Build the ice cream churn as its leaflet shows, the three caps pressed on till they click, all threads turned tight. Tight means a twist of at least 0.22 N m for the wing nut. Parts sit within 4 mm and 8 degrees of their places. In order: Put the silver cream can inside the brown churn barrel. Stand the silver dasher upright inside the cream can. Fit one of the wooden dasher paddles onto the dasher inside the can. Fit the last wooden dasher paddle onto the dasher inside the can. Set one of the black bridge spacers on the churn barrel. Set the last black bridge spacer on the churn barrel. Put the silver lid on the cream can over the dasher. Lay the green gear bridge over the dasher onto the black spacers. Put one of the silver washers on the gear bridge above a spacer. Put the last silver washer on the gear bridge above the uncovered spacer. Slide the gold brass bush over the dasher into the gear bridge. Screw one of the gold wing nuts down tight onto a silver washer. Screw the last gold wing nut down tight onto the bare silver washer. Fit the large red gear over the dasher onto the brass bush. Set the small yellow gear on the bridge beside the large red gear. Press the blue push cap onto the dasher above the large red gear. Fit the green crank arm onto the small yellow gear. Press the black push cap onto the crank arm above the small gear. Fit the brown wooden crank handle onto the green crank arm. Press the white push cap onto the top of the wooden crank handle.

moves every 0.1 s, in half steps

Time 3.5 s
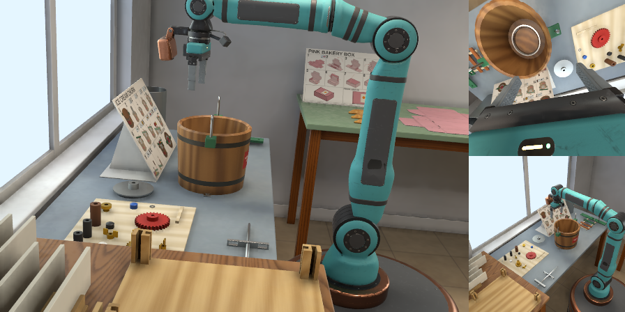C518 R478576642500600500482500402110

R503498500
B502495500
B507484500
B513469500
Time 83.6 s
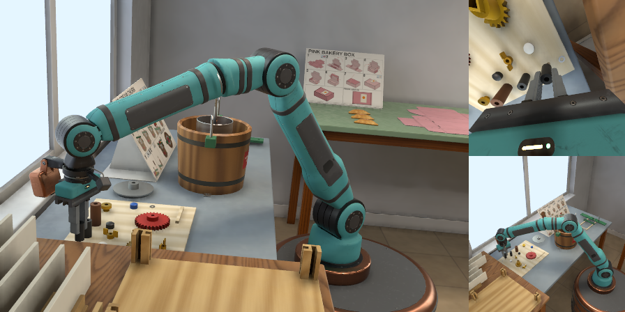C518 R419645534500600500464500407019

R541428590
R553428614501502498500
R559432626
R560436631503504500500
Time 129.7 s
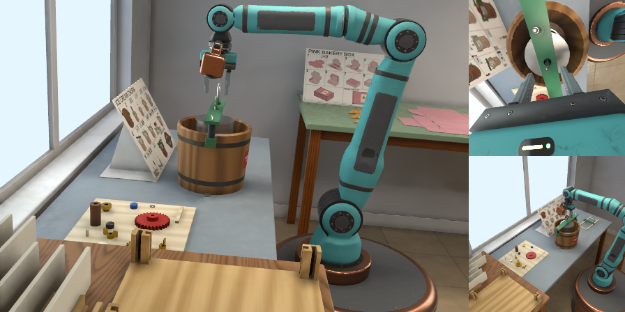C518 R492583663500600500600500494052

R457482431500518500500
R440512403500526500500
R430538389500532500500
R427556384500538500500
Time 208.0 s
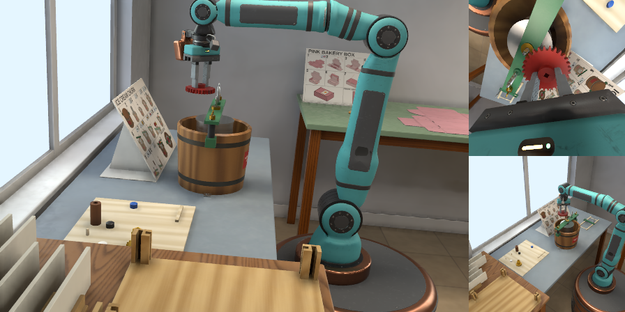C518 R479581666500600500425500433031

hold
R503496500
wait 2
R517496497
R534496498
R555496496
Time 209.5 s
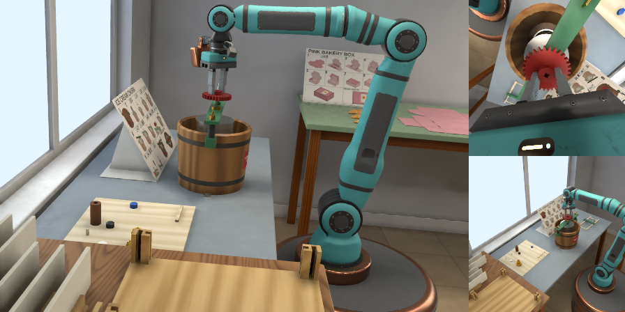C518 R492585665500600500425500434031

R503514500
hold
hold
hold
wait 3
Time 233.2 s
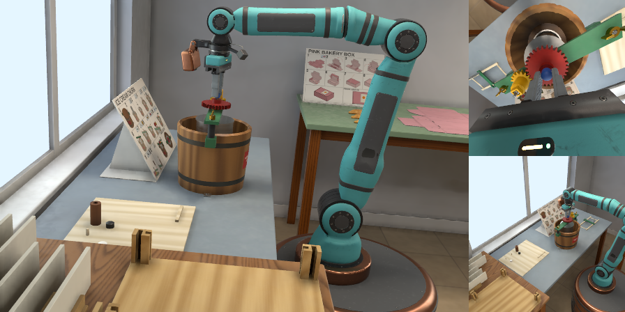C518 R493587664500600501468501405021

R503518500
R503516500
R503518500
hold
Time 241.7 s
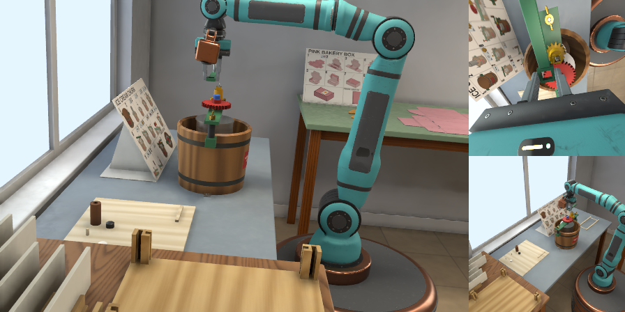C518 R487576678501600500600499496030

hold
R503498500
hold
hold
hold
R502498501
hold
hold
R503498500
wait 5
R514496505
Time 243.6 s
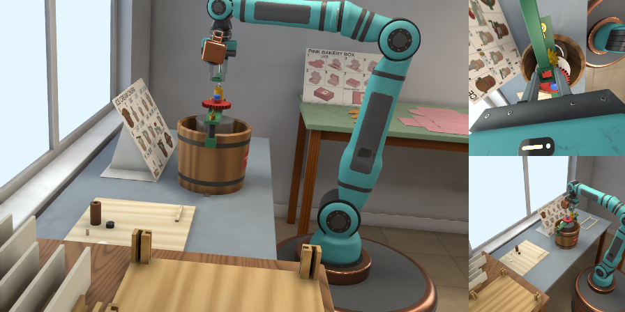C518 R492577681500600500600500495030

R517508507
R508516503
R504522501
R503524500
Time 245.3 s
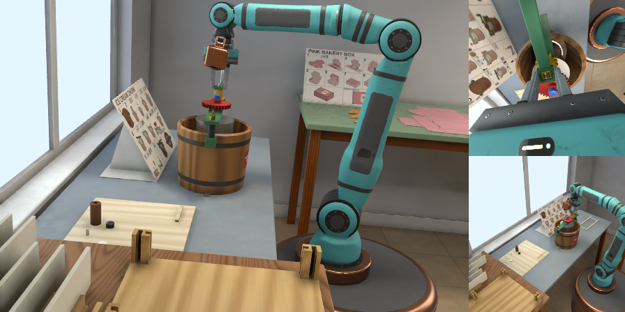C518 R494583681499599489600500495030

R503496500483500500500
hold
hold
hold
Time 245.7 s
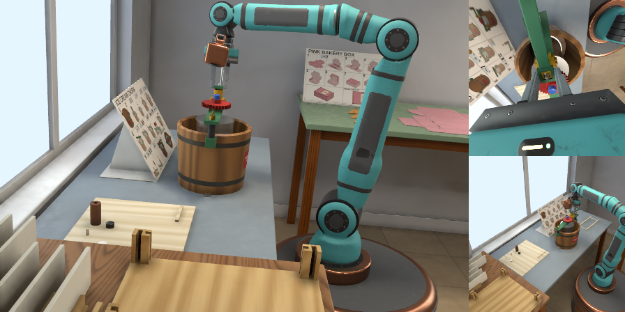C518 R494583681499599483600500495030

R501500498499500502510
hold
hold
hold
R503490502
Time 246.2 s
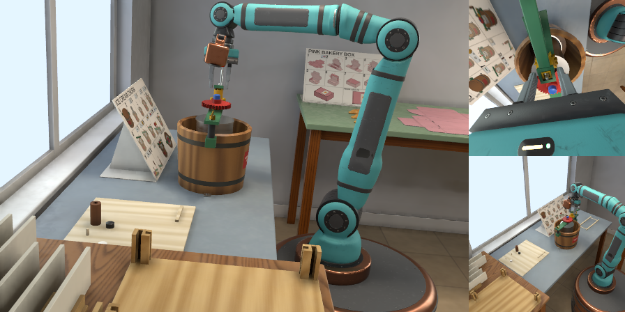C518 R494583681499598482600500495040

R504474505
R502462501
R498456493500498500500
R487464470502496501500
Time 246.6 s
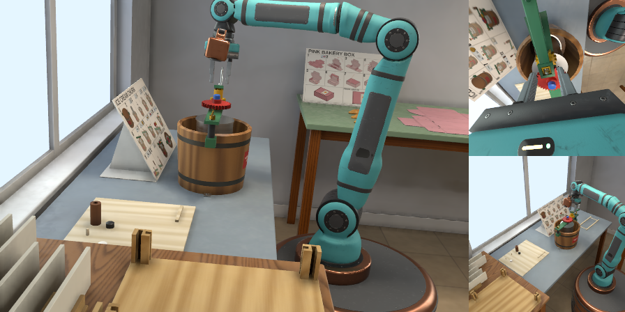C518 R493578681499598483600501495040

R476480442503494500500
R461500411503492500500
R452518387502488501500
R446532375503486502500
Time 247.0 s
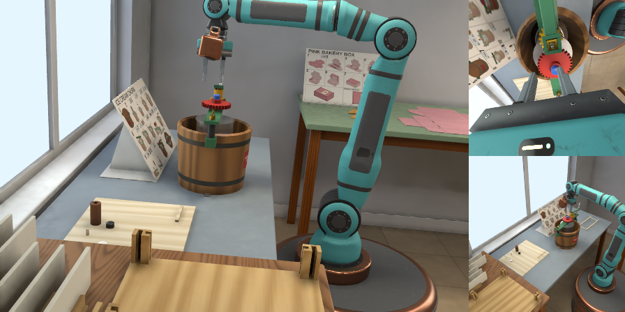C518 R487577668500599484600500500040

R444540371502482504500
R444546371502482504500
R442550373502480504500
R444552374505480504500
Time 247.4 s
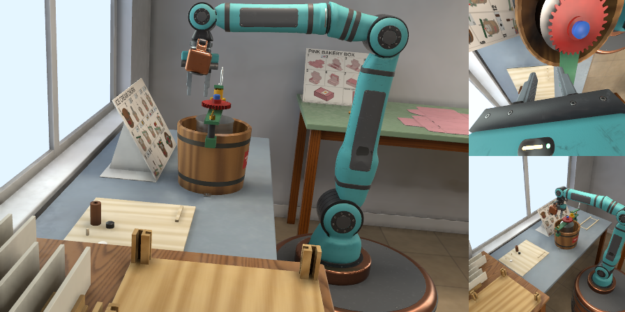C518 R477585645500599487599502511040

R443556376505478504500
R443558378505476504500
R443562378503476502500
R442564380503476502500
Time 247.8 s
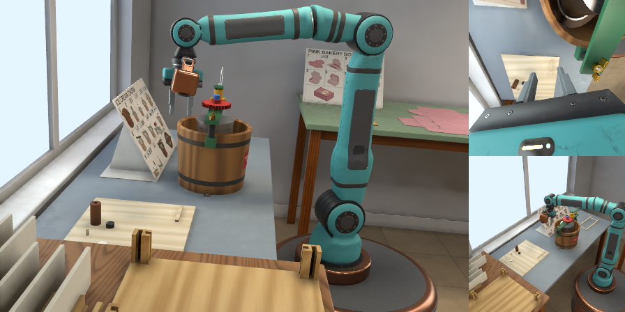C518 R466596623500600491597503525040

R444566381503476502500
R444568384503476502500
R443572386503476502500
R442574387503476502500
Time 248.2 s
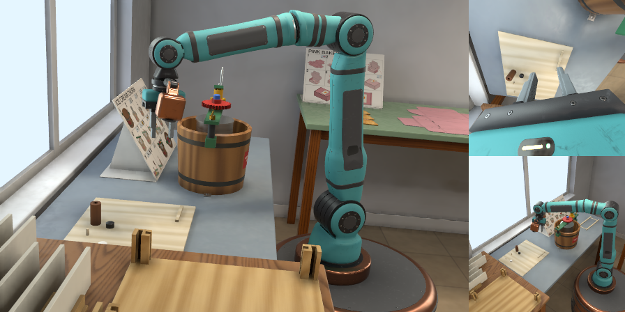C518 R456608602500600494592502539040

R442578390503478502500
R441580394503478502500
R442586400504480501500
R441590404504480501500
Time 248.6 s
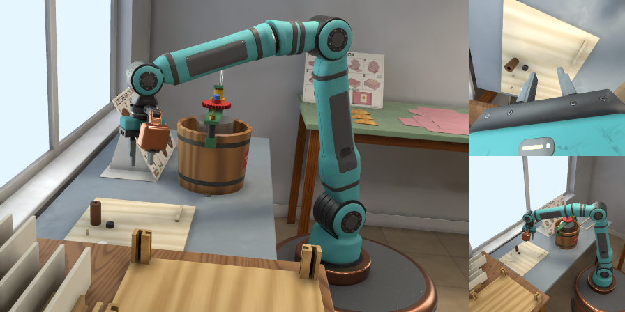C518 R445623583500600497586501551040

R443596408503482502500
R445602420502484501500
R449606435502486501500
R457602458502488501500
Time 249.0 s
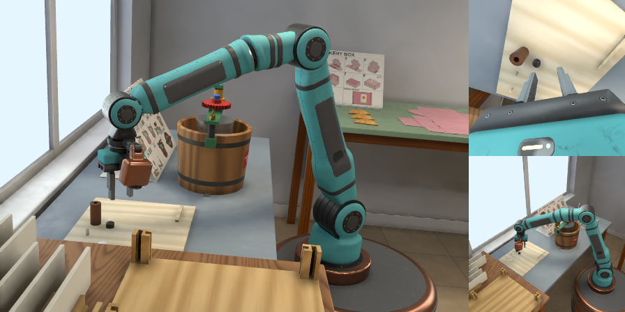C518 R435642568500600500580500560040

R468590479502490501500
R479570495
R492550501
R499530502
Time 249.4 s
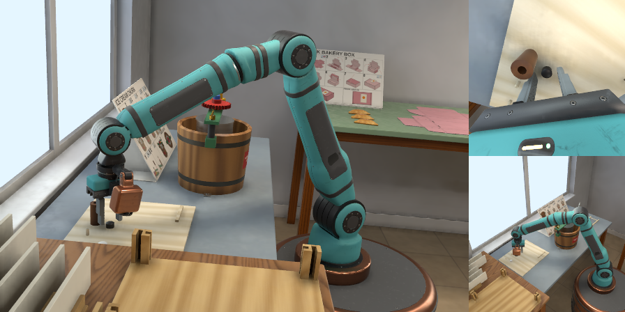C518 R430655565500600500577500563040

R502514501
R502504501
hold
hold
hold
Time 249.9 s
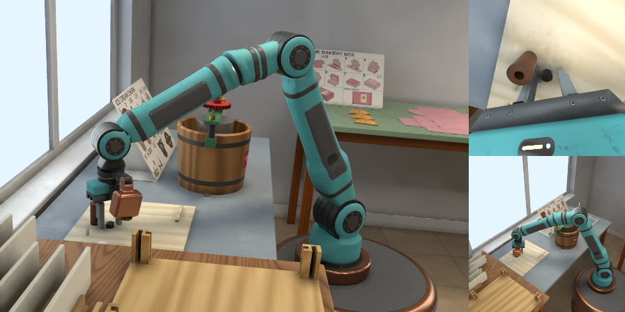C518 R430658565500600500577500563040

hold
hold
R500496503
hold
hold
R502496501
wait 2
R502496501500500500460
hold
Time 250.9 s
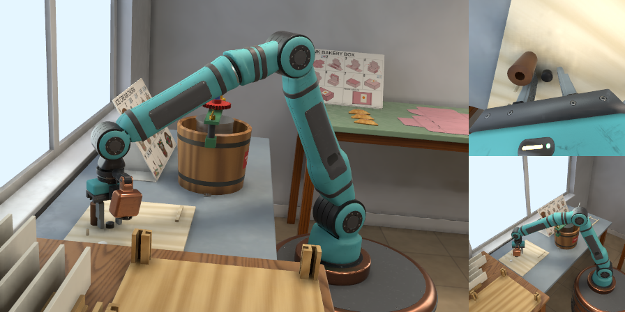C518 R430658565500600500577500563032

hold
hold
R503490500
R503478500
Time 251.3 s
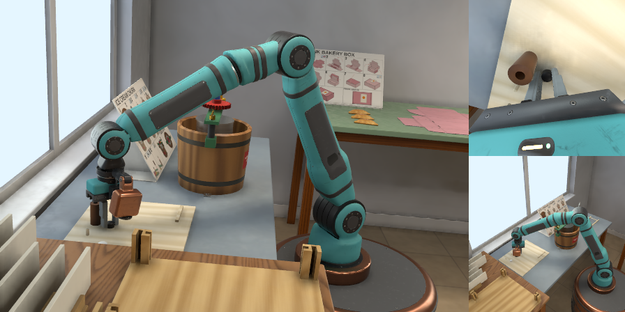C518 R430657565500600500577500563020

R510462503500504500500
R523448509500508500500
R538432526500516500500
R552416548499526502500
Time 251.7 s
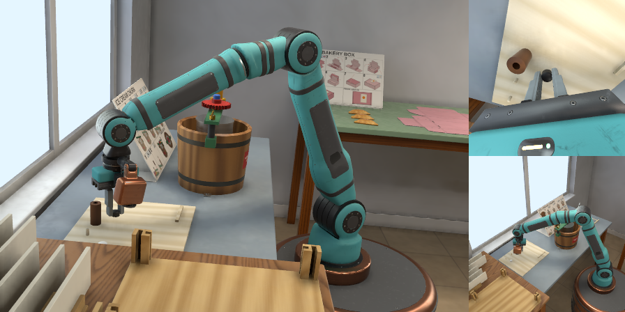C518 R434648568500600500581500558020

R558408573500536500500
R562404588500544500500
R560408597500548500500
R559408601500554500500
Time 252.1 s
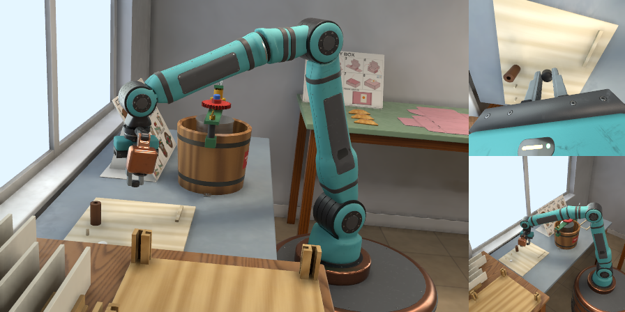C518 R445632583500600500594501534020

R560412604501558498500
R559412608501560498500
R558416610501562498500
R558416610500564500500
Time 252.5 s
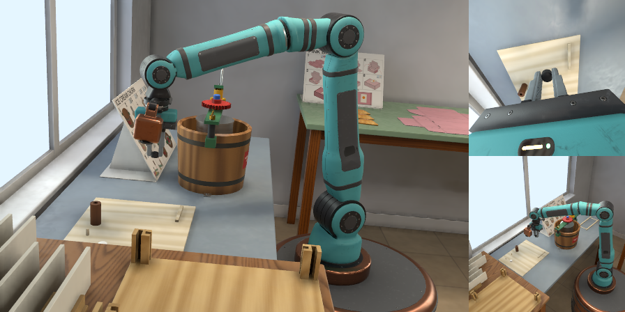C518 R455617602500600500600500497020

R557418612500566500500
R558420613502568501500
R557420614503568500500
R556422616503568500500
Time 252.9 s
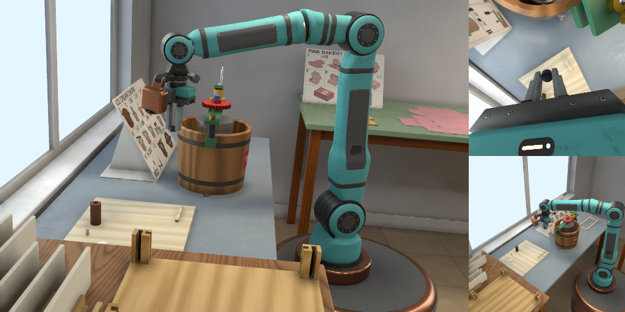C518 R465603622500600500590500456020

R556424616501566498500
R556424616500566500500
R555426618502564501500
R555426618503560500500
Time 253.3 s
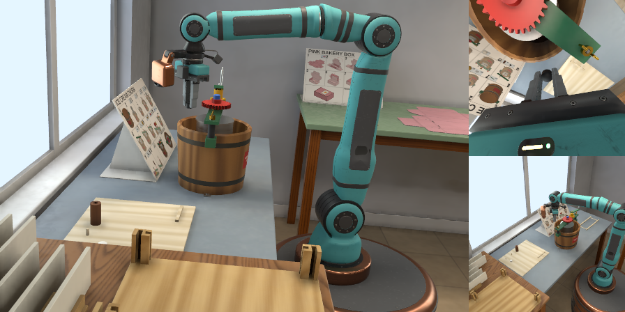C518 R474590643500600499565500424020

R554428619503556500500
R555430620501554498500
R555436620501550498500
R553442616503544500500
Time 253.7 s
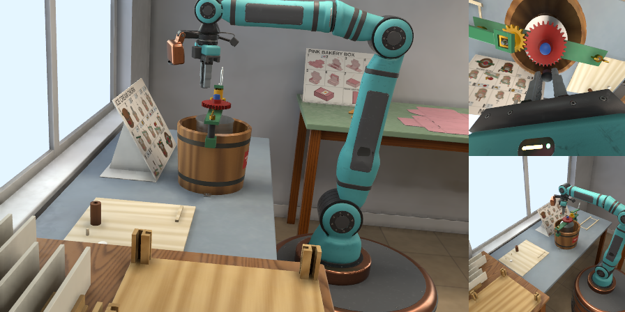C518 R484578665501600499536499407020

R548452607503534500500
R539466591503526500500
R529486569503518500500
R517506540
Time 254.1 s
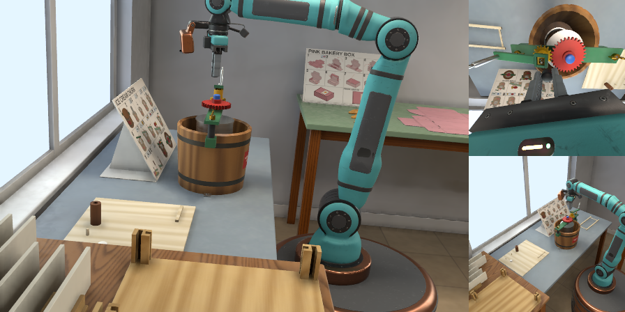C518 R491573680501600500521500402020

R509514519500504500500
R504510505500502500500
hold
hold
R502498501
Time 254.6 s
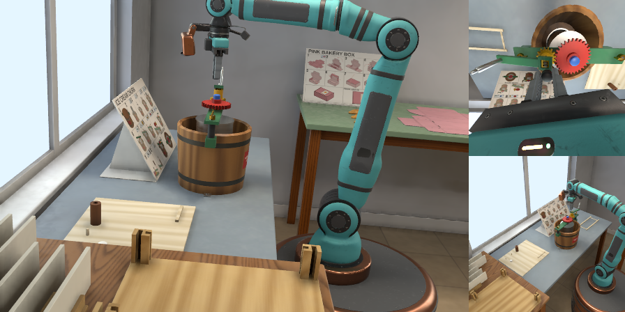C518 R491575681501600500519500402020

hold
hold
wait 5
R502500497
hold
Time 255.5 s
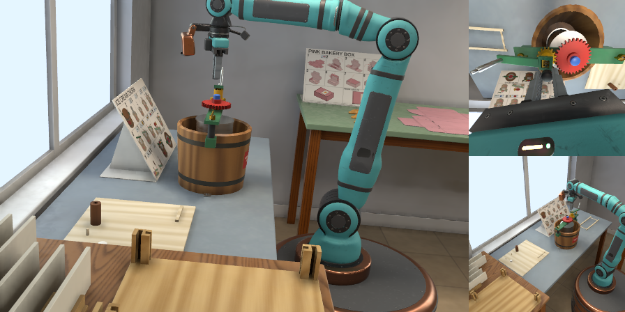C518 R491575681501600500519500402020

hold
hold
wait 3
R513502502
R522508504
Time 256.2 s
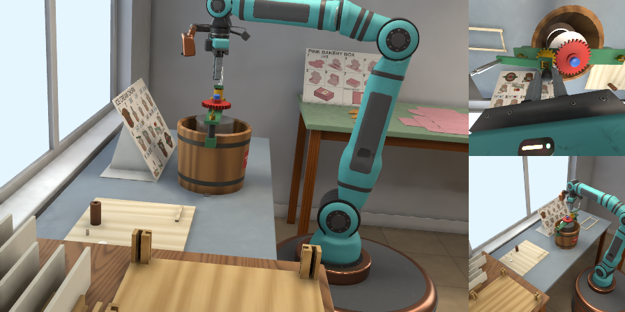C518 R492575681501600500519500402020

R522516504
R513520502
R504520501
R503518500
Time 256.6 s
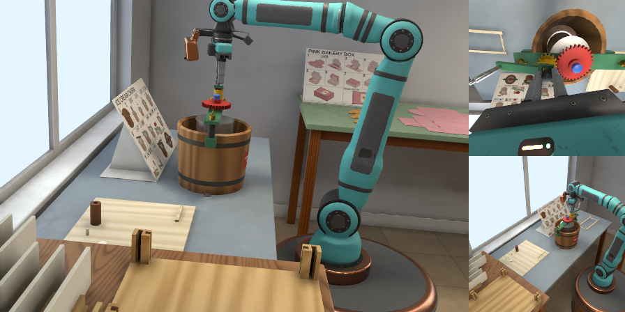C518 R494579682501600500519500402020

R503518500
R503518500
R502518501
R502522501
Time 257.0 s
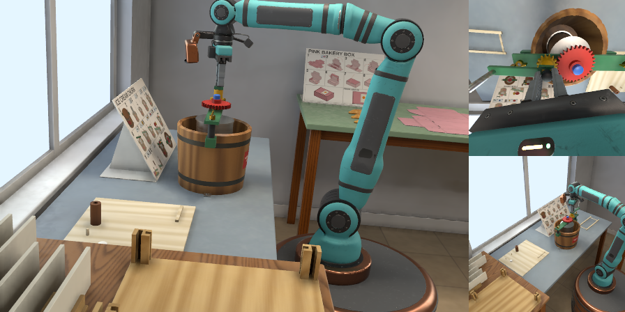C518 R494581682500600500519500402020

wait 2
R503512500500500500500
R503504500
R503500500
R503496500
R503494500
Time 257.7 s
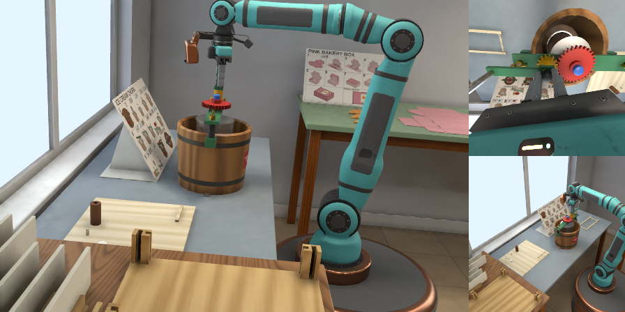C518 R494581682500600500519500402020

hold
hold
R503494500500500500522
hold
hold
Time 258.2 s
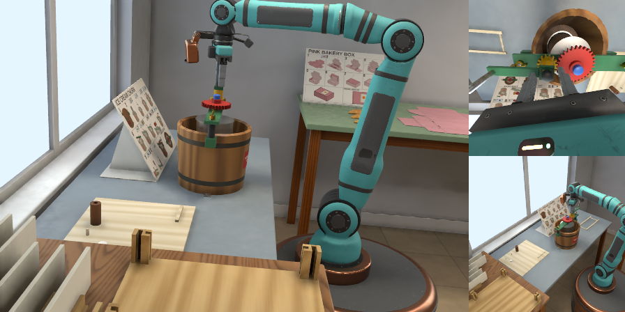C518 R494580682500600500520500402042

R500498500
R500490500
R500474500
R497464490
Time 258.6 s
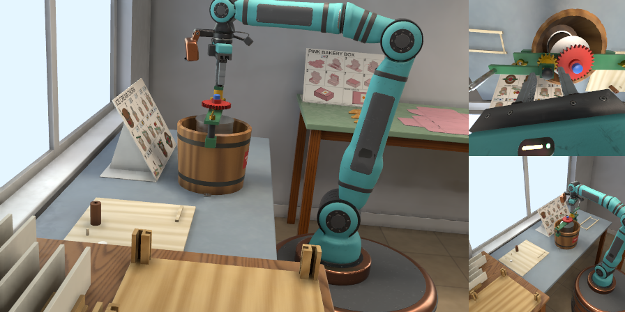C518 R494578682500600500519500402042

R486464475500498500500
R470478450500496500500
R449496420500494500500
R435516397500492500500
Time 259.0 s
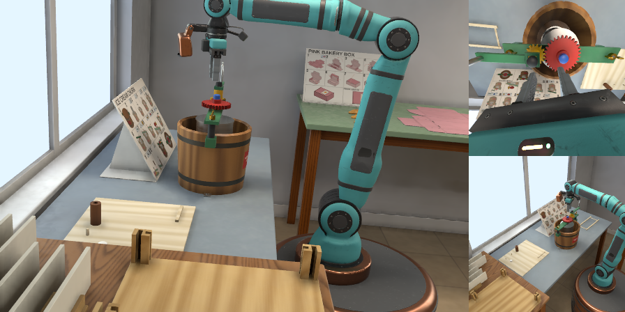C518 R488575672500600501522500402042

R427528384500490500500
R423538379499488502500
R422544377499486502500
R423550379497486500500
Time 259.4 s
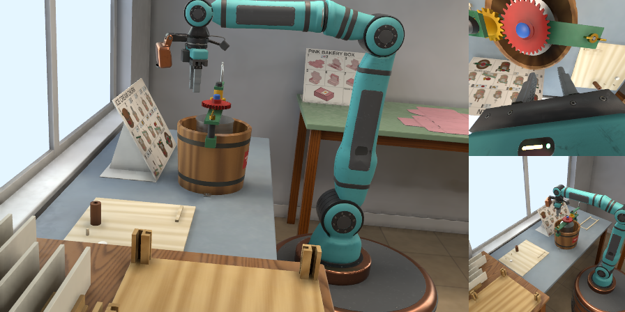C518 R474582651500600501529501404042

R423552379497484500500
R425554380497484500500
R424556381499484502500
R425560382499484502500
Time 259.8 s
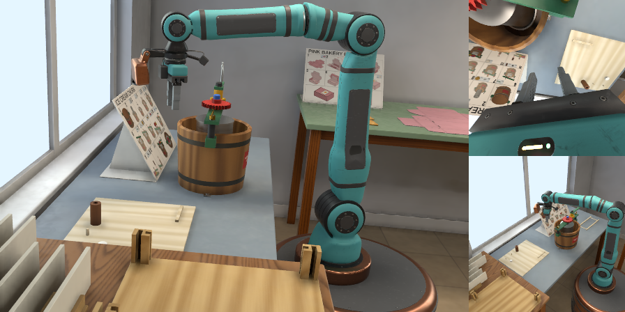C518 R460592629500600501539501408042

R425562382499484502500
R425564382499482502500
R426566385499482502500
R427568386498484499500
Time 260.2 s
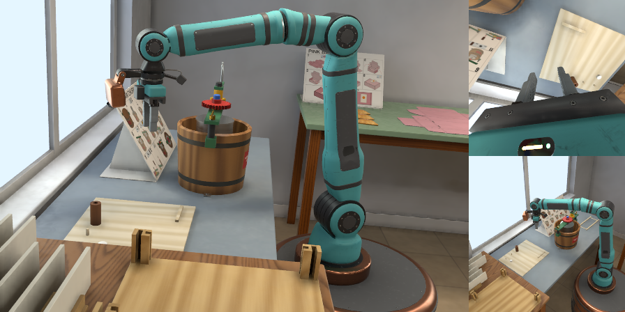C518 R446604608500600501548501412042

R428570389498484499500
R428574389497484500500
R428578392499484502500
R431580394499486502500
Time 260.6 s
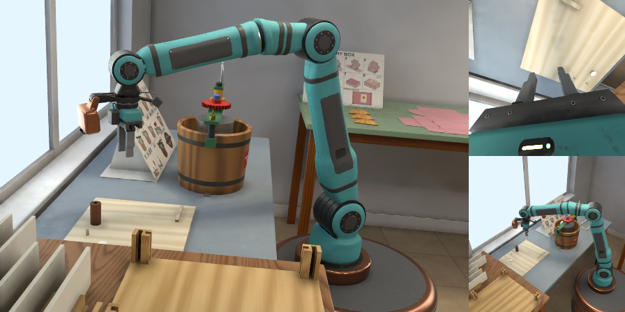C518 R433618588500600501557500418042

R433586398499488502500
R439592405499488502500
R443600416499490502500
R458602436499492502500
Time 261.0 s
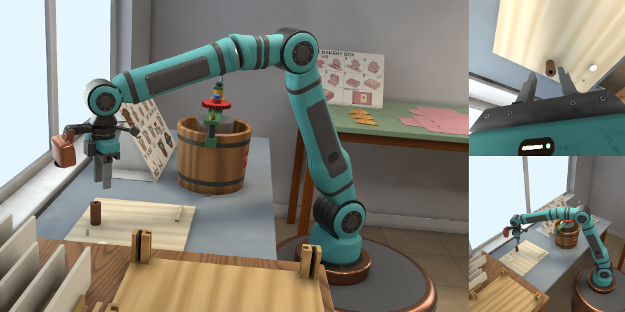C518 R422635571500600501562501422042

R475594464
R491576486
R500556497
R502534501
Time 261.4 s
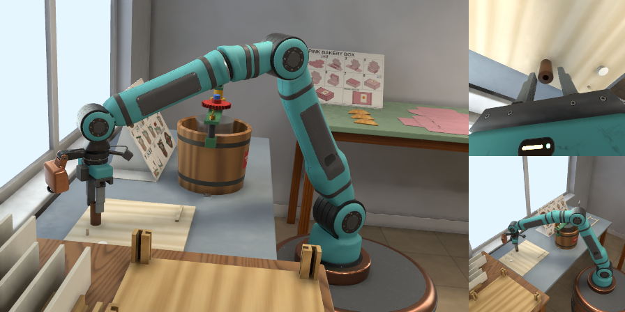C518 R420649568500600500563501422042

R502516501
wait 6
R500496503
hold
hold
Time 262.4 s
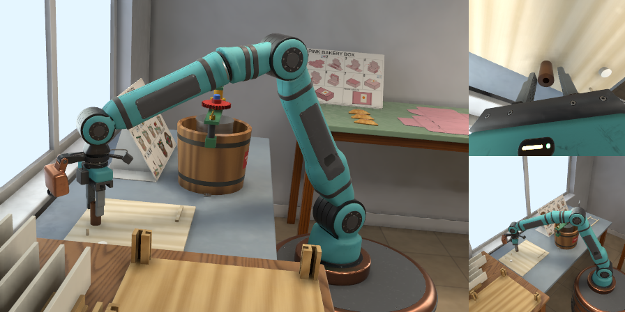C518 R420650568500600500563501422042

hold
R502496501500498500460
R503496502500498500460
R503496502500500500461
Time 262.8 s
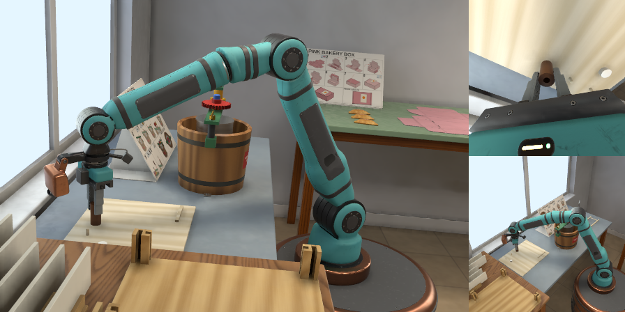C518 R420650568500600500564501423027

hold
R502494501
R502478501
R503458502
R509430514500502500500
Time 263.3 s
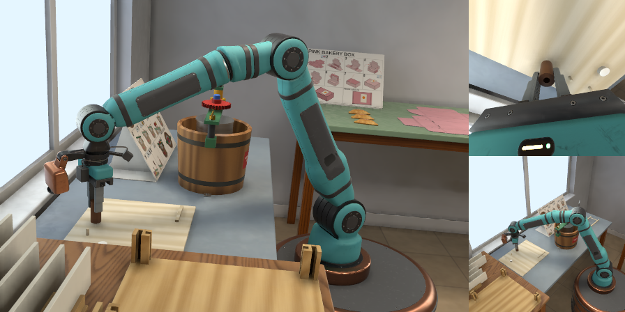C518 R420647568500600500563500423027

R517408530500506500500
R530394560498512499500
R543392584498516499500
R550396604500518500500
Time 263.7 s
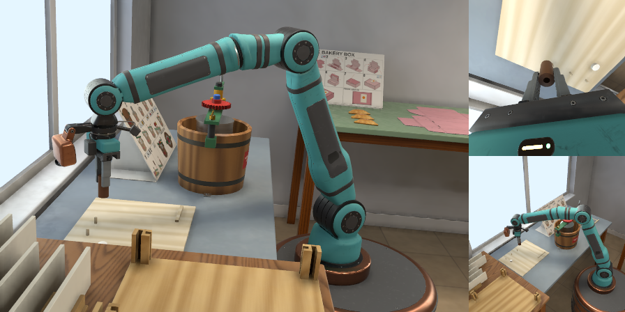C518 R424630577500600500559500419027

R557402612500520500500
R559408616500522500500
R559414618500524500500
R560416621500526500500
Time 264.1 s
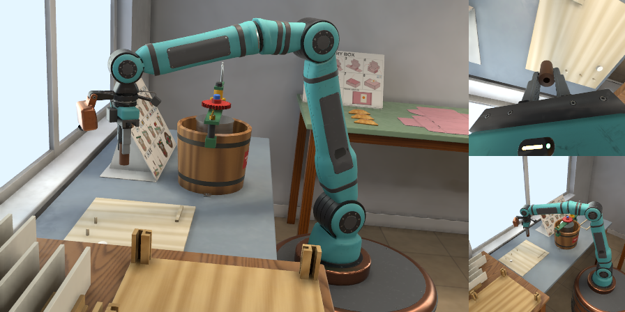C518 R433616595500600499549499413027

R561418622500528500500
R561420622500528500500
R563422624500530500500
R562424625501530498500
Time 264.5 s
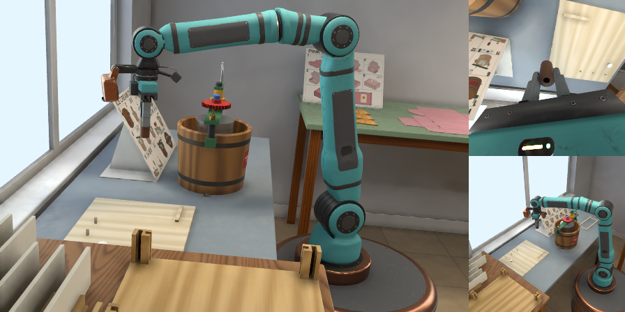C518 R445600619499600498531498405027

R562424625501530498500
R563426626501530498500
R563428626500530500500
R562428628500530500500
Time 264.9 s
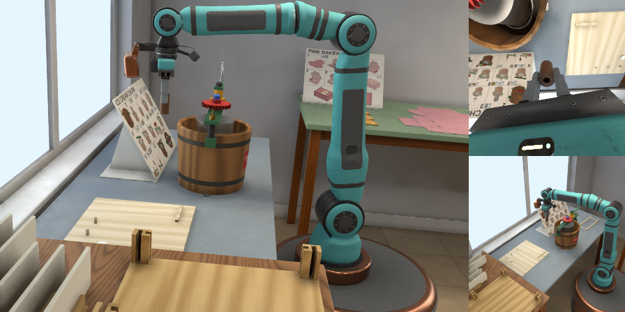C518 R455587641500600498512498401027

R562430628501530498500
R564432629501528498500
R564432629501528498500
R565432628500526500500
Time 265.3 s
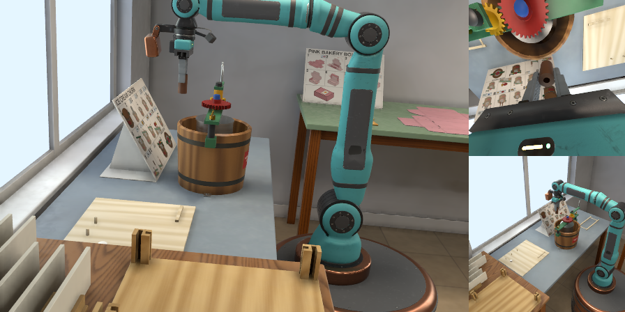C518 R466575664500600497494497400027

R564432629500526497500
R564434629501524498500
R564436629501524498500
R563438626501520498500
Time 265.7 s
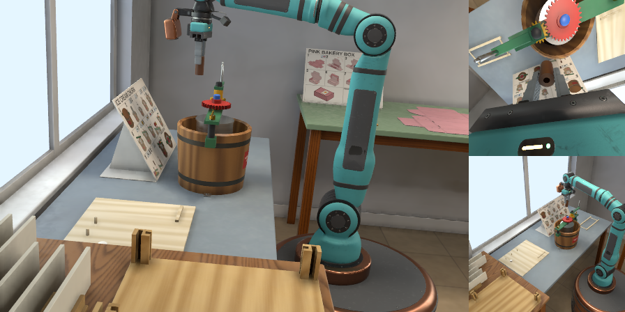C518 R478563687500600497479497402027

R561440622501518498500
R554448609501514498500
R545460591501512498500
R531478563
